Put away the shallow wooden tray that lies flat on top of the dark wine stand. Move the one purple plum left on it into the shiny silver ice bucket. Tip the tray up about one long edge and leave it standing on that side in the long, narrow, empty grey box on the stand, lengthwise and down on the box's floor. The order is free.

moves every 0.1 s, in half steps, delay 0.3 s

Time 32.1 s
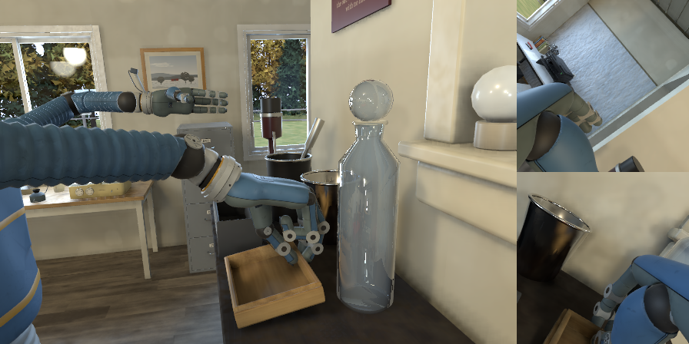C513 R516579415532595505593468516003t527559697i542587699m511588699r482567593e388509328 L450499572582509443443500418153t526517696i537333699m507332700r478331694e283499639

R443456491509498453500e462568446
R441458489509498453500
R437462488509498453500
R435466488507498453500
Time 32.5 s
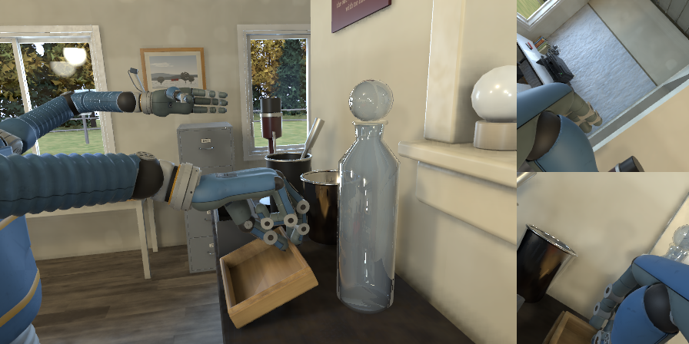C513 R510570414557582509581443513003t527559697i542587699m511588699r482568591e380517316 L450499572582509443443500418153t526517696i537333699m507332700r478331694e283499639

R433470488507498453500
R433476490507498453500
R433480490509500453500
R431484490509500453500
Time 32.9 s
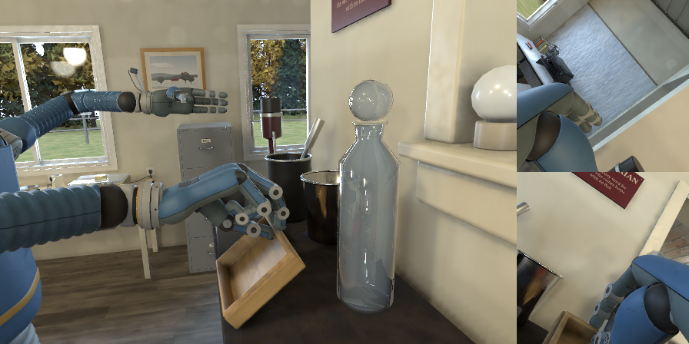C513 R500562412578561513560420510003t527559697i542587699m511588699r482568591e371529306 L450499571582509443443500418153t526517696i537333699m507332700r478331694e284498639

R435472490507500453500e491550495
R443452491507498453500e494544499
R456422493505500454500
R468394499505500456500t504529489r500501499
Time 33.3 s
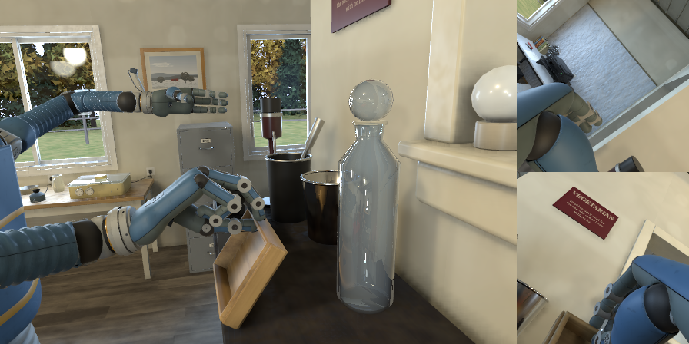C513 R490557411592537516536407506003t527559697i542587699m511588699r482568591e367537302 L450499571582509443443500418153t526517696i537333699m507332700r478331694e284498639

R475382518504500458500
R476388549504500462500
R478406582503500468500
R475430610502500476500e585512580
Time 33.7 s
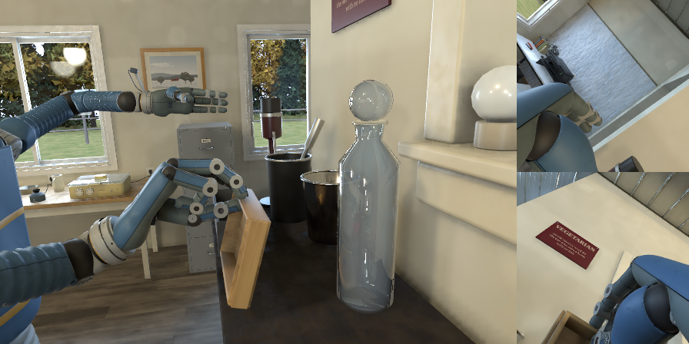C513 R485545410597515517515401503003t527558698i542587699m511587699r482569590e366540302 L450499571582509443443500418153t526517696i537333699m507332700r478331694e284498639

R475452628500502484500e593520595
R473470638500502488500
R473480640
R475488640
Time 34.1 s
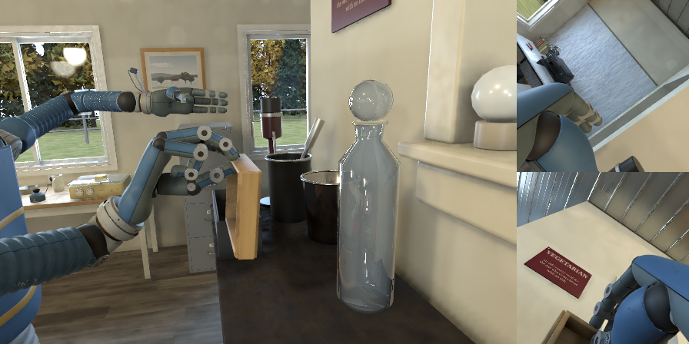C513 R481530423598499517499400501003t527558697i542587699m511587699r482569590e374540309 L450499571582509443443500418153t526517696i537333699m507332700r478331694e284498639

R475494640501498496500e579522619
R475496640e573522622
R475498640499498496500e566526627
R473498640e559522630
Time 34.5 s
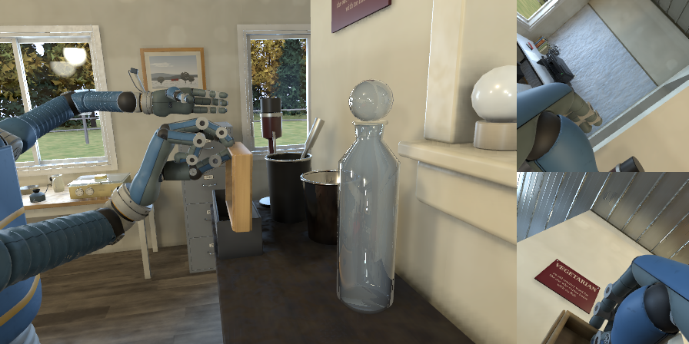C513 R478527446599495516495400501003t527558697i542587699m511587699r482569590e388543325 L450499572582509443443500418153t526517696i537333699m507332700r478331694e284498639

R474498632e550520625
R476498620
R479498598500498498500
R485498575m499489495
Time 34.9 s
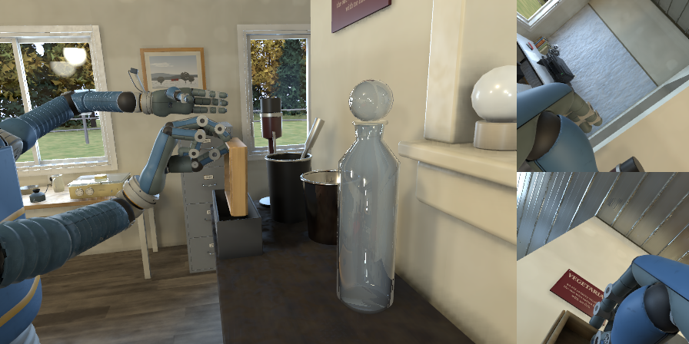C513 R474527468598493516493400501003t527558697i542587699m511587699r482569590e399547345 L450499572582509443443500418153t526517696i537333699m507332700r478331694e284498639

R489496549
R492496525
hold
hold
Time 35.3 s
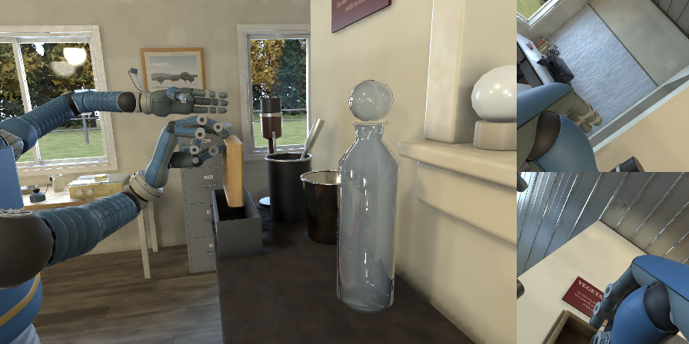C513 R471527485598493516492400501003t527558697i542587699m511587699r482569590e405549362 L450499572582509443443500418153t526517696i537333699m507332700r478331694e284498639

hold
hold
R492512497500498500500
R489528494
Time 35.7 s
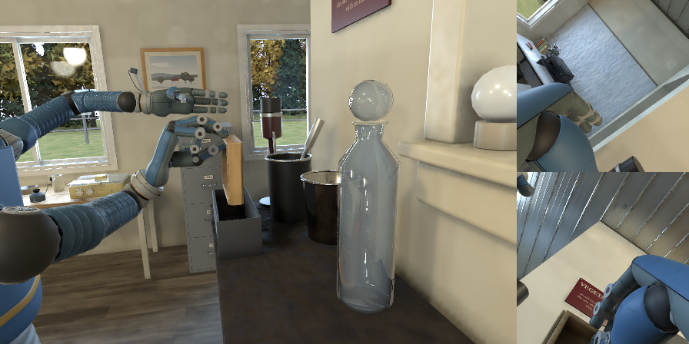C513 R471527487598493516492400501003t527558697i542587699m511587699r482569590e405549366 L450499572582509443443500418153t526517696i537333699m507332700r478331694e284498639

R485552492502498500500e493542503
R483570489504498499500e493548507
R485586492e491558509
R487590494502498498500
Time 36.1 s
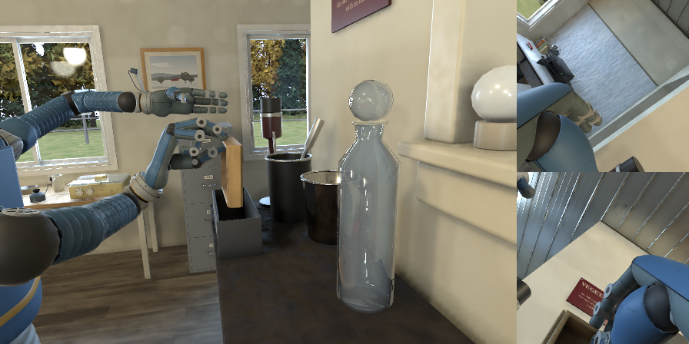C513 R470530487598493517493400501003t527558697i542587699m511587699r482569590e405549365 L450499572582509443443500418153t526517696i537333699m507332700r478331694e284498639

R490586497
R492576497
R495556495
R495542495
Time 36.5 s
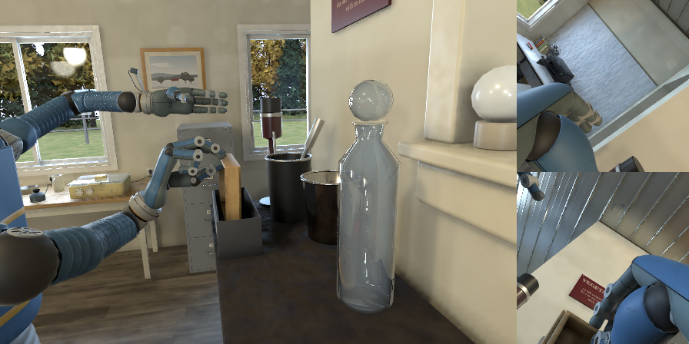C513 R468544486598492519492400499003t527558697i542587699m511587699r482569590e404557366 L450499572582509443443500418153t526517696i537333699m507332700r478331694e284498639

R497526495
R496516497
R498512498
R498508498
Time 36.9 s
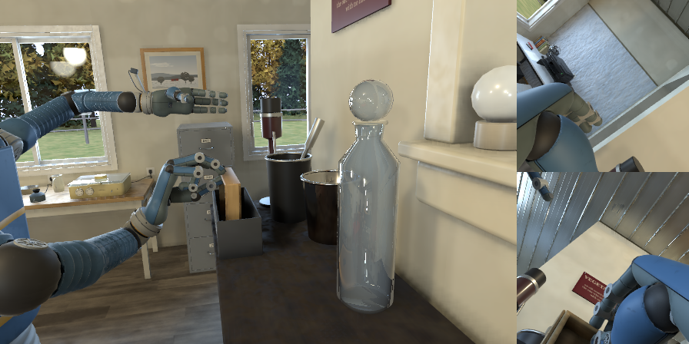C513 R468553486598492519492400499003t527558697i542587699m511587699r482569590e403562367 L450499572582509443443500418153t526517696i537333699m507332700r478331694e284498639

hold
R497502495
hold
hold
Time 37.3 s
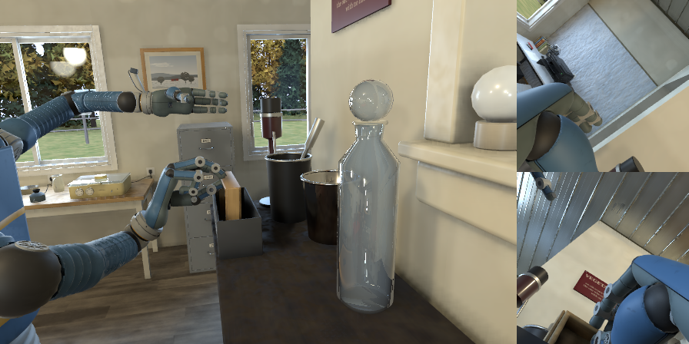C513 R468556486598492519492400499003t527559697i542587699m511587699r482569590e403564368 L450499572582509443443500418153t526517696i537333699m507332700r478331694e284498639

hold
hold
R498496498
hold
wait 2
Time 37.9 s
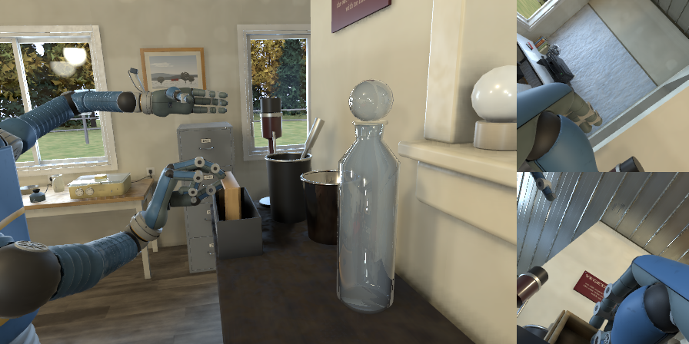C513 R467556486598492519492400499003t527559697i542587699m511587699r482569590e402564367 L450499572582509443443500418153t526517696i537333699m507332700r478331694e284498639

R497498495t502518494i498491497m499493497
Rt500503499i500499499m500499499
Rt500499500i500501500m500501500
Rt500498500i500502500m500502500
Rt500497500i500503500m500503500
Rt500494500i500508500m500508500r500499502
R498496498t500492500i500512500m500510500r500498508
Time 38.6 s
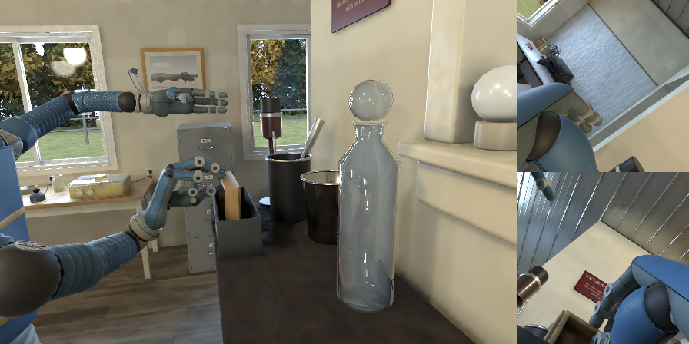C513 R467556486598492519492400499007t527557698i543589700m511589700r482569590e402564367 L450499572582509443443500418153t526517696i537333699m507332700r478331694e284498639

Rt500496500i499508500r500498508
Ri499503500m500503500r500499509
Rr500498508
R494496497r500498507
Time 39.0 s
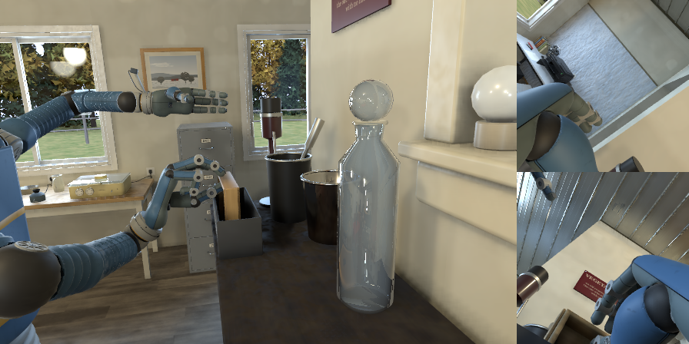C513 R467556486598492519492400499022t527550698i543599700m511598699r482567595e402564367 L450499572582509443443500418153t526517696i537333699m507332700r478331694e284498639

R484498496r500498505
R471498492
R451496489
R435494486r500500501
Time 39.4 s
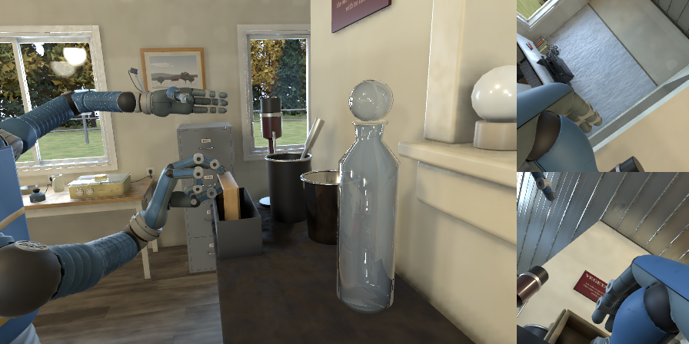C513 R467556486598492519492400499023t527550698i542599700m511599699r482565605e403564367 L450499572582509443443500418153t526517696i537333699m507332700r478331694e284498639

R427492485e496510499
R433492486e494516499
R453494491e496514501
Re499508506
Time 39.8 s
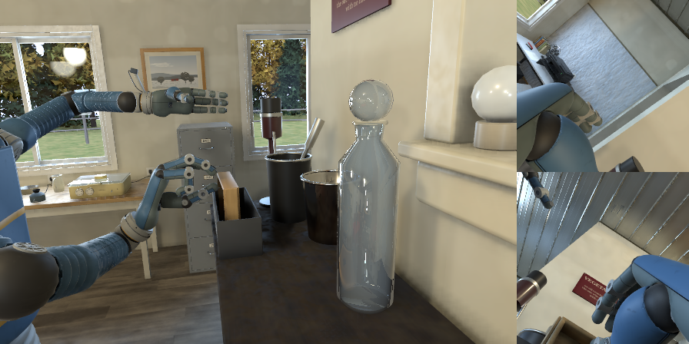C513 R460556485598493519493400499023t527550698i542599700m511599699r482564606e402564366 L450499572582509443443500418153t526517696i537333699m507332700r478331694e284498639

hold
hold
hold
R483484493499500508500t499497500i500503500m500503500
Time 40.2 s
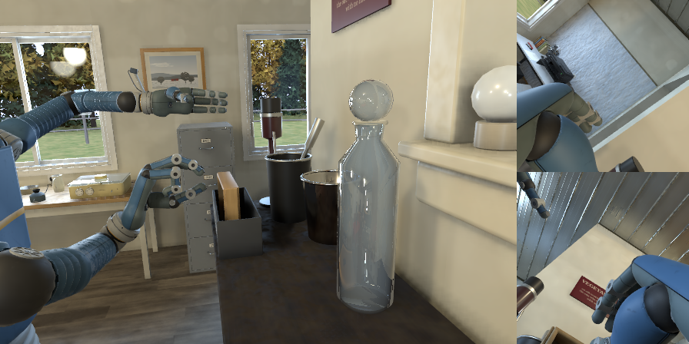C513 R453556484598493519493400499023t527550698i542599700m511599699r482565607e401565365 L450499572582509443443500418153t526517696i537333699m507332700r478331694e284498639

R467470491498500516500t499488500i500512500m500512500
R447452488496500524500t500480500i500520500m500520500
R435442486496500530500t500475500i500522500m500522500
R427434485495500534500t500477500i500522500m500523500e505476497
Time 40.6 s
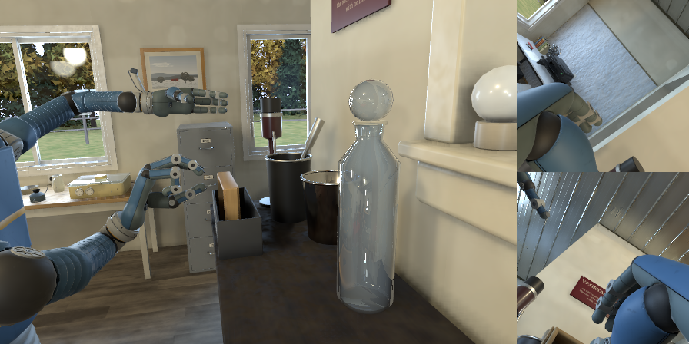C513 R452555483598494518494400500026t527549698i542601699m511601699r482565607e402565365 L450499572582509443443500418153t526517696i537333699m507332700r478331694e284498639

R425434485495500536500m500515500e502494502
R429436485495500532500i500508500e499512510
R435442486496500528500e499516520
R447452488499500522500e503512523
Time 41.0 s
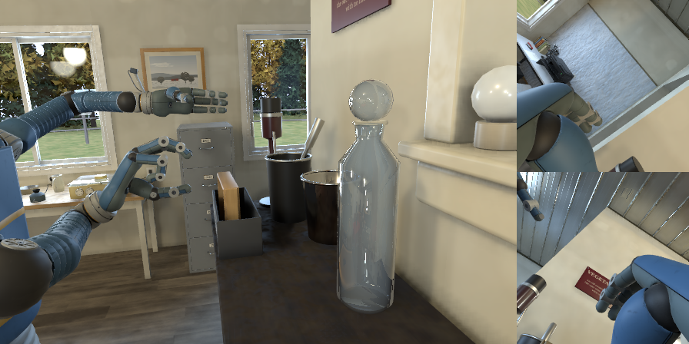C513 R441546481597515518514401503085t526519698i542630700m511631700r482565607e402560363 L450499572582509443443500418153t526517696i537333699m507332700r478331694e284498639

R459462490500500516500e501516522
R473476492
R484486496
hold
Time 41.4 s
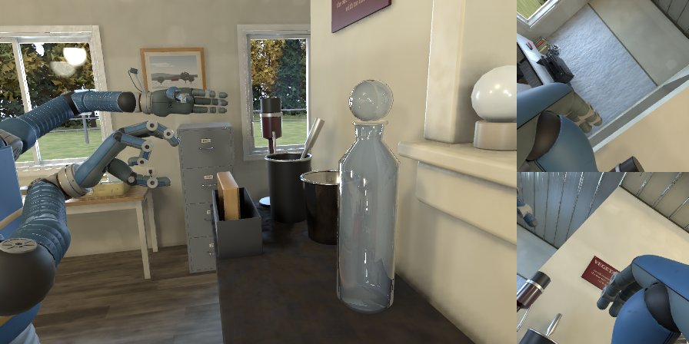C513 R433540480594530518529404506090t526517698i542632700m511633699r482565607e403562365 L450499572582509443443500418153t526517696i537333699m507332700r478331694e284498639

hold
hold
hold
hold
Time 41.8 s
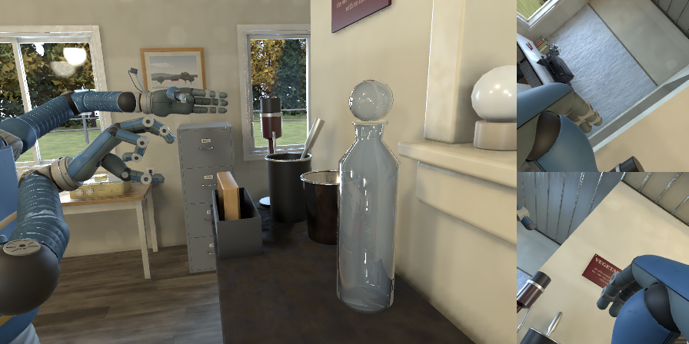C513 R430538480593532518532405505090t526517698i542632700m511633699r482565607e403563367 L450499572582509443443500418153t526517696i537333699m507332700r478331694e284498639

hold
hold
hold
hold
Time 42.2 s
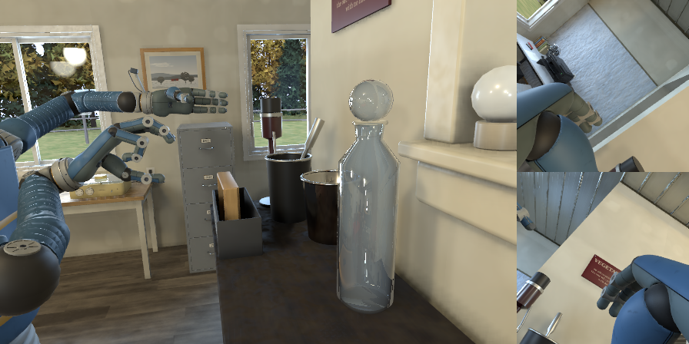C513 R430538480593531518531405505090t526517698i542632700m511633699r482565607e403563367 L450499572582509443443500418153t526517696i537333699m507332700r478331694e284498639

hold
hold
hold
hold
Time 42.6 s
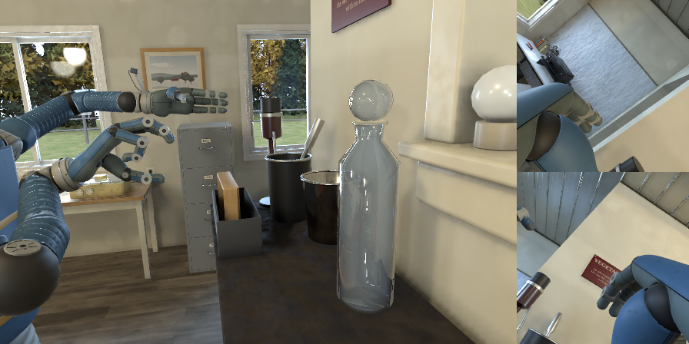C513 R430538480593531518531405505090t526517698i542632700m511633699r482565607e403563367 L450499572582509443443500418153t526517696i537333699m507332700r478331694e284498639

done
